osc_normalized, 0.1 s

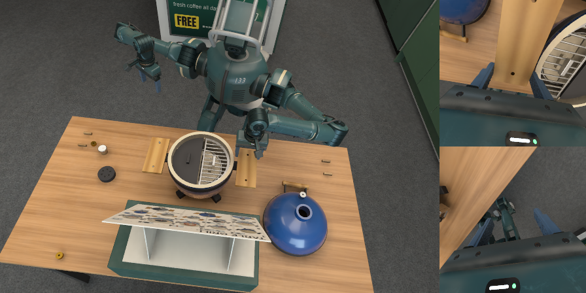R 255 -304 1001, 0 -1 -100, -26 -97 1, 85. L 385 219 983, 2 0 -100, 34 -94 1, 73. Base. Camera 961 322 1879, -52 -20 -83, -43 90 5

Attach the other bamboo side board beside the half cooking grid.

[0.000, 0.000, 0.000, 0.000, 0.000, 0.000, -0.55, -0.020, -0.008, -0.003, 0.000, 0.000, 0.000, -0.16, 0.000, 0.000, 0.000]
